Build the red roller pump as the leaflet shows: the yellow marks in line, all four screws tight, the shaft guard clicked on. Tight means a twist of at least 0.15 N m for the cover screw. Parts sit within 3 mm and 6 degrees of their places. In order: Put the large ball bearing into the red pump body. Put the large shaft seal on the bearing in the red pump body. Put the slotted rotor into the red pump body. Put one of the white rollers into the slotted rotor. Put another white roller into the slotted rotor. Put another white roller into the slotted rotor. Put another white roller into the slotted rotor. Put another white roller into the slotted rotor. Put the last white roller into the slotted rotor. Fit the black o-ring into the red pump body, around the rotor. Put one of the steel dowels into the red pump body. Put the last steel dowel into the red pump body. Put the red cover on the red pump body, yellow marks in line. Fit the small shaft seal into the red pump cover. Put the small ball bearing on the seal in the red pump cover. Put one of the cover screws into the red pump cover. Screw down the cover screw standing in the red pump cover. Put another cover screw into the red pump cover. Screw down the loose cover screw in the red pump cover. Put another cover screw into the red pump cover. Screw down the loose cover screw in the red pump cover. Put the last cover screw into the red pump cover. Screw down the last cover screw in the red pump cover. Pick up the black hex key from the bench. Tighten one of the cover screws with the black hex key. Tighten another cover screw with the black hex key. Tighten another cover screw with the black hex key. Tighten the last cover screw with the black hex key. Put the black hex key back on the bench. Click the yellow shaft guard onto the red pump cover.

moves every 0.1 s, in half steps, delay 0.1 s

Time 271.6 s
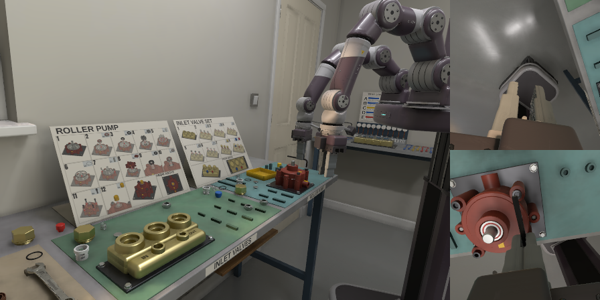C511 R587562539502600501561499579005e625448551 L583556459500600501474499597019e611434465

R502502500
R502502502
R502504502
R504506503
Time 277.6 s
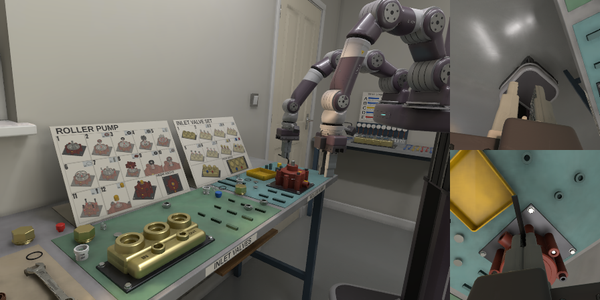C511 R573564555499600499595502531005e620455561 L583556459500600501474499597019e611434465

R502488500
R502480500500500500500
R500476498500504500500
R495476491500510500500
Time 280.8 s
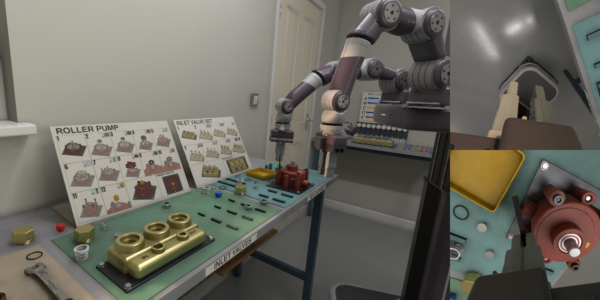C511 R563564538499600500600501496005e619466552 L583556459500600501474499597019e611434465

R516498499498550498500
R517498497498550498500
R515498496498548498500
R511498498498532500500
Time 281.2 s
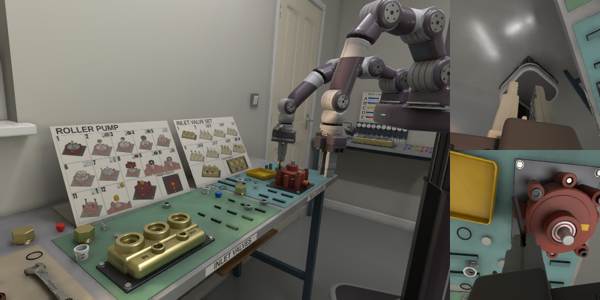C511 R565564537499600501591501458005e619464551 L583556459500600501474499597019e611434465

hold
hold
R502498502498492500500
R499498504498484500500
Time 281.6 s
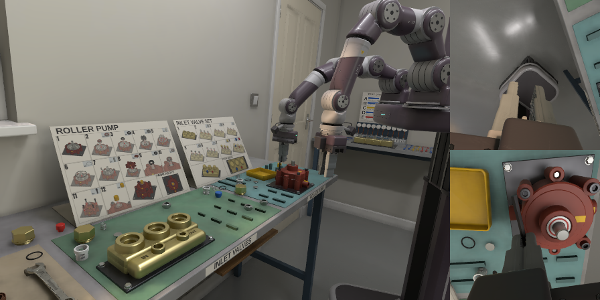C511 R566564537499600501585501447005e619463551 L583556459500600501474499597019e611434465

R499496504500486500500
R502492502
R502486502
R504480503500498500500
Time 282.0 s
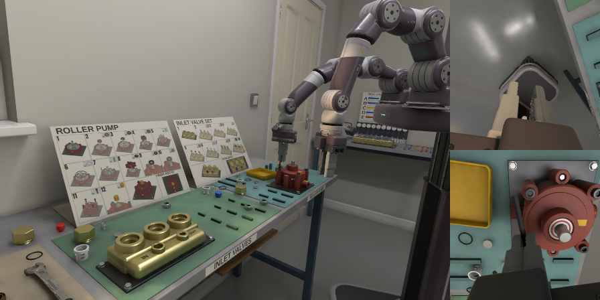C511 R566564537500600500589500454005e619463551 L583556459500600501474499597019e611434465

R504478503500490500500
R504476501500478500500
R506468503500458500500
R510460510500442500500
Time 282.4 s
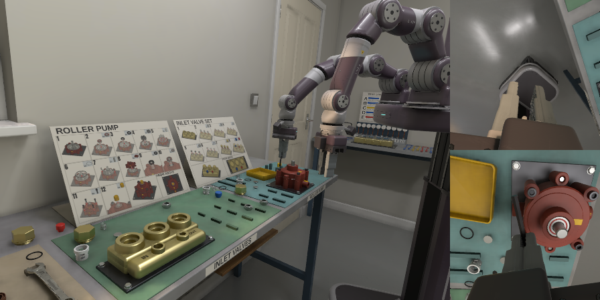C511 R566561538500600500591500459005e620460551 L583556459500600501474499597019e611434465

R517460519500434500500
R524470524500430500500
R524480524500430500500
R524490524502430498500
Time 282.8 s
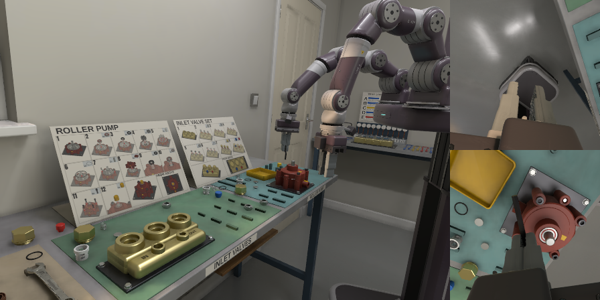C511 R569553540499600500600501506005e622451553 L583556459500600501474499597019e611434465

R528498529502430498500
R533504534500430498500
R536504539500430500500
R538504541500430500500
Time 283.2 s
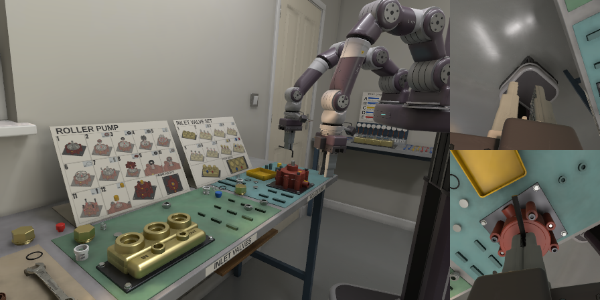C511 R574553546500600500584501554005e623446556 L583556459500600501474499597019e611434465

R540506541502430500500
R540506541502430500500
R538506541500428500500
R538506541500428498500
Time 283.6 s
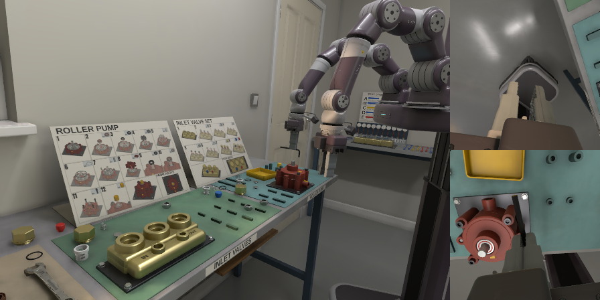C511 R582554554499600499547501588005e625442561 L583556459500600501474499597019e611434465

R540508541502430498500
R540506541502430500500
R540506541502430500500
R540506541502430500500
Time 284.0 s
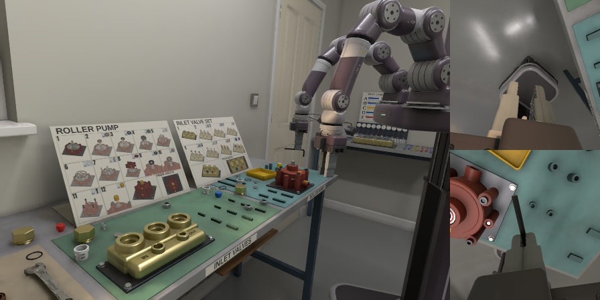C511 R589556561500600499504501600005e627439566 L583556459500600501474499597019e611434465

R540506541502430498500
R538506541500430498500
R538506541500430500500
R538508541502428500500
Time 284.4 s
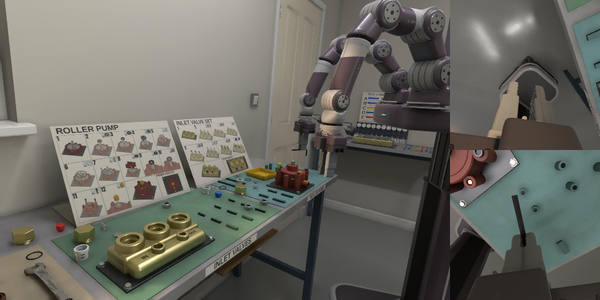C511 R597557570501600499449501586005e629438571 L583556459500600501474499597019e611434465

R538508539502428500500
R536508537502430500500
R533508534500430500500
R529510531500430500500
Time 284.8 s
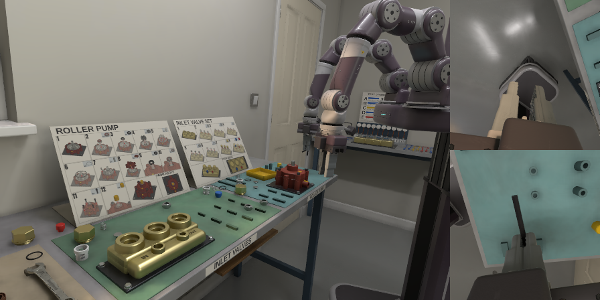C511 R605559578500600500413500550005e630437576 L583556459500600501474499597019e611434465

R524514526502430500500
R522518524502430500500
R523524522502428500500
R525530522502430500500
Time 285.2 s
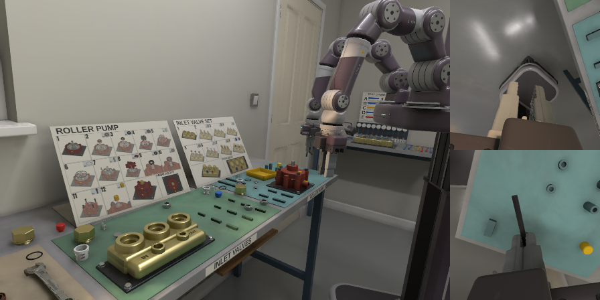C511 R610562584500600500400500501005e631438581 L583556459500600501474499597019e611434465

R521538522500430500500
R517544519500430500500
R510546512500430500500
R507544507502436502500
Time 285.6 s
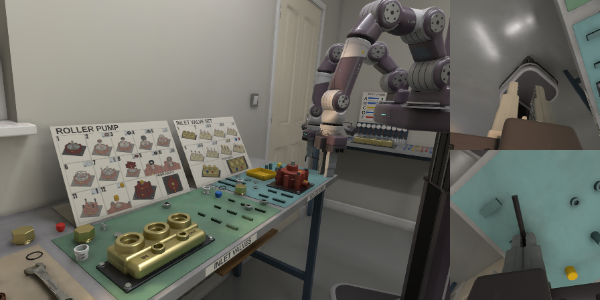C511 R614570588501600500412501452005e629445585 L583556459500600501474499597019e611434465

R506534503502450502500
R504522501500468502500
R502510500500484500500
Re483502505
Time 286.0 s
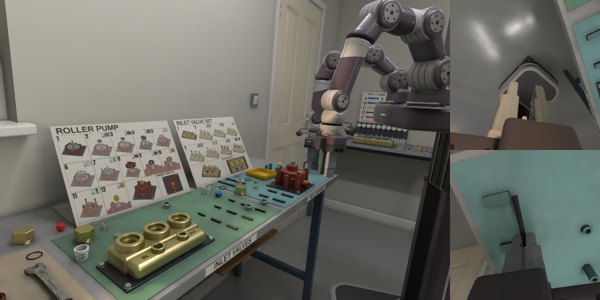C511 R615578589500600501436501423005e627452586 L583556459500600501474499597019e611434465

Re485498504
Re487498504
R502498500500500502500e489498502 Le502500500
Re489498502
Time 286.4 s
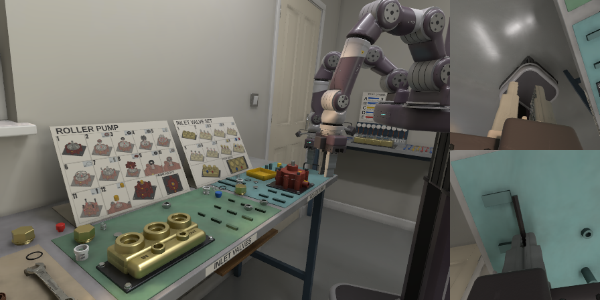C511 R614579589500600500438501422005e626452586 L583556459500600501474499597019e611434465

R502502500500500500500
R502514502
R504522503
R509518508
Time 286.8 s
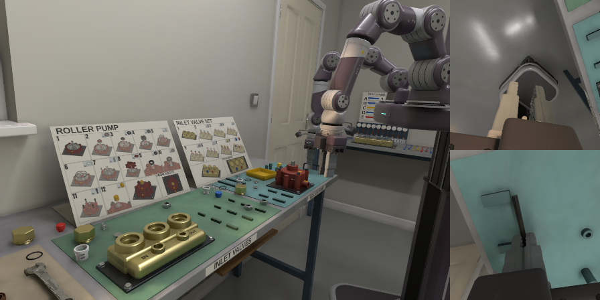C511 R614580589500600500438500422005e625453587 L583556459500600501474499597019e611435465

R512506514
R515500517
R515502519
R521508522
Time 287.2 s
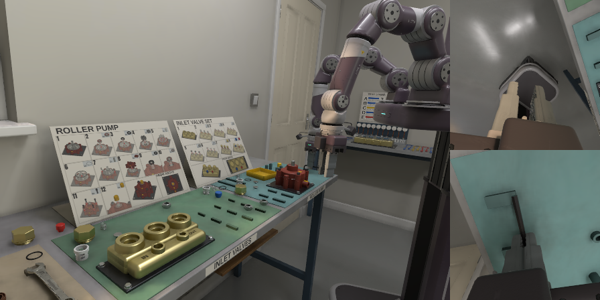C511 R616582591499600500438500421005e626456589 L583556459500600501474499597019e612435465

R520514526500500498500
R518518525
R517516519
R509508510
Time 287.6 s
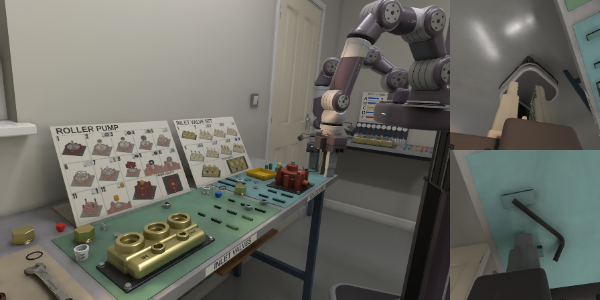C511 R620585595500600500438500421000e628459593 L584556459500600501474499597019e611435465

hold
hold
R502498500
hold
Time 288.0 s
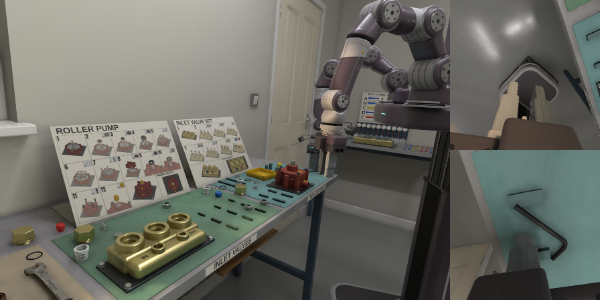C511 R621587597500600500438500421000e630460594 L583556459500600501474499597019e611435465

hold
R502492500500500500518
R502486500
R502482498
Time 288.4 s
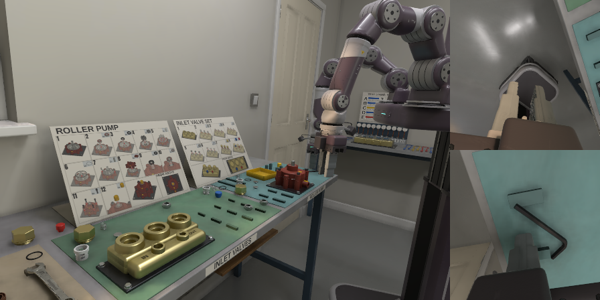C511 R621586597500600500438500421013e630459593 L583556459500600501474499597019e611435465

R502484498500498500497
R501488494500484500500
R497492491500470500500
R498496489500462500500
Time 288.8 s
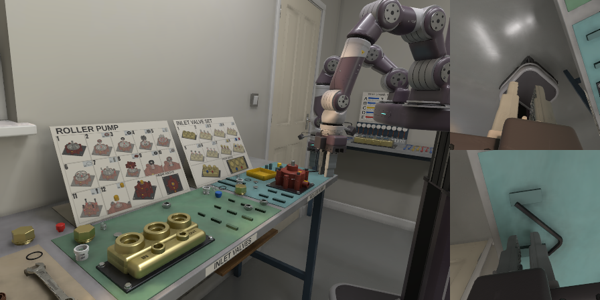C511 R620583596500600500444500417015e630456593 L584556459500600501474499597019e611435465

R498498488500460500500
R498498488500460500500
R498496488500460500500
R498496488500460500500
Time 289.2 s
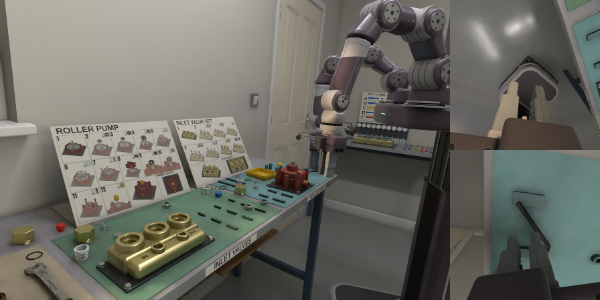C511 R619583593500600500470500405015e629456591 L583556459500600501474499597019e611435465

R498496486500462500500
R500498486500462500500
R498498488498464500500
R499498494498476502500
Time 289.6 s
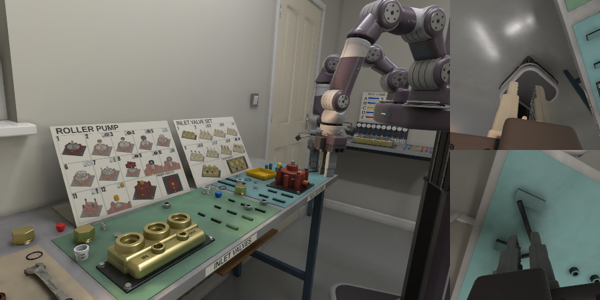C511 R618582591500600501495501400015e628455588 L583556459500600501474499597019e611435465

R502498498
hold
hold
R502522498500502500500
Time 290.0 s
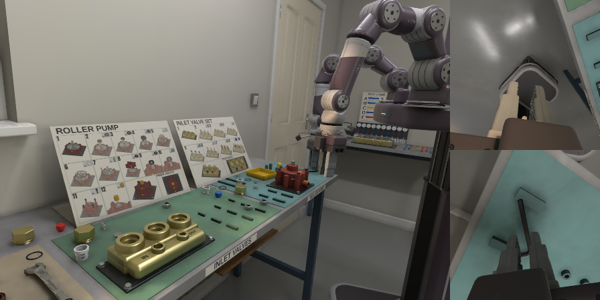C511 R618582590500600499505499400015e627455588 L583556459500600501474499597019e611435465

R503542496
R505542497
R502526498
R502512500
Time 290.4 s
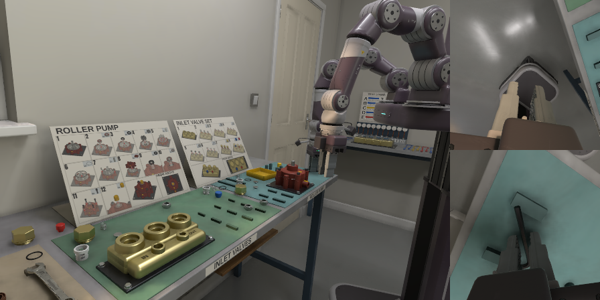C511 R618589589500600499505499400015e627462588 L583556459500600501474499597019e611435465

hold
R502500500
hold
hold
R502498500500500500485
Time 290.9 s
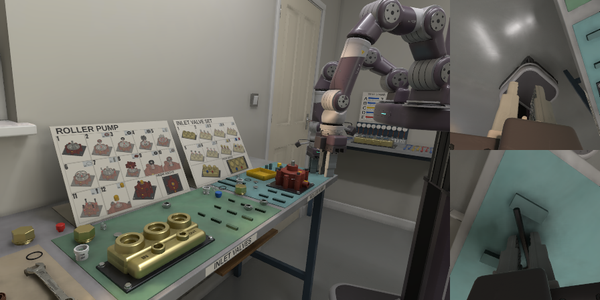C511 R618590589500600500505500400015e627463588 L584556459500600501474499597019e612435465

hold
hold
hold
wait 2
R504484501
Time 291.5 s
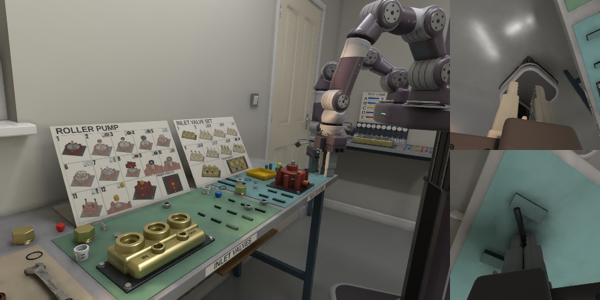C511 R618590589500600500505500400006e627463588 L583556459500600501474499597019e612435465

R504472501500504500500
R504476503500516500500
R506490503500530500500
R504498503500538500500
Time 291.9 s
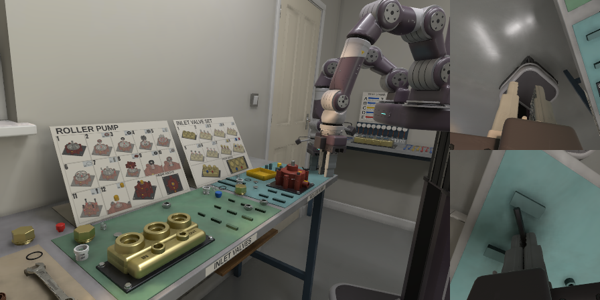C511 R618587589500600500502500400006e627460588 L583556459500600501474499597019e611435465

R503498505500538500500
R505498505500538500500
R503498505500538500500
R504498503500538500500
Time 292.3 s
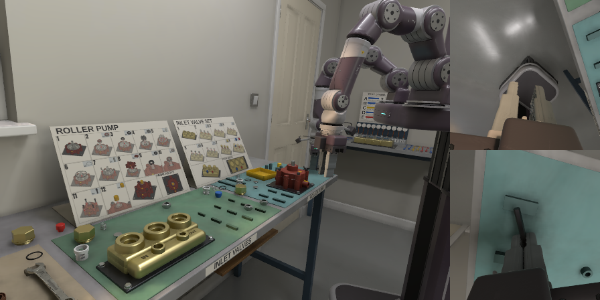C511 R619586590500600500476500403006e628459588 L583556459500600501474499597019e611435465

R506498503500538500500
R504498503500540500500
R504500503500536500500
R504504503500522500500
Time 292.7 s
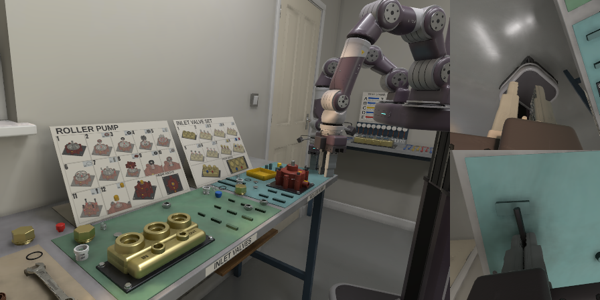C511 R619586591500600500447500415006e628459589 L583556459500600501474499597019e611435465

R504508503500508500500
R502512500
R502512500
R502506500
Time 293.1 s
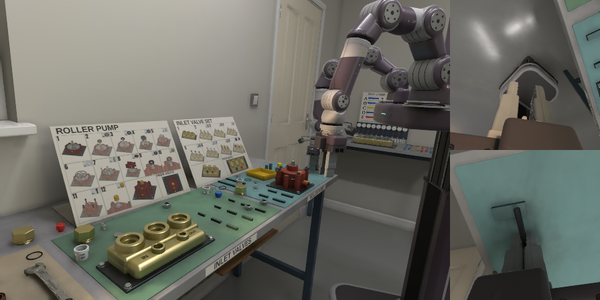C511 R619588591500600500438500421006e628461589 L583556459500600501474499597019e611435465

R502502500500500500510
hold
hold
hold
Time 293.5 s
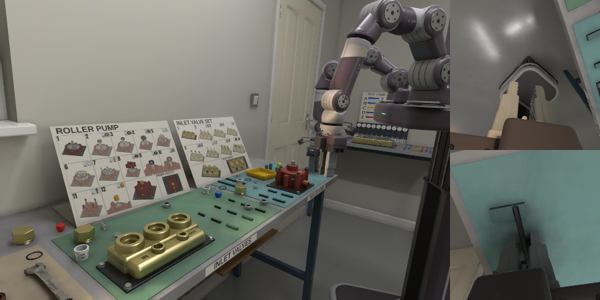C511 R619589591500600500438500421016e628462589 L583556459500600501474499597019e611435465

hold
R497504508
R490508512500498500500
R492506511
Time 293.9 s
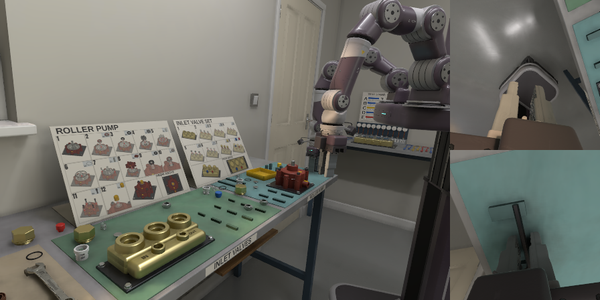C511 R619589591500600500438500421016e628463589 L584556459500600501474499597019e612435465

hold
R500498502
hold
hold
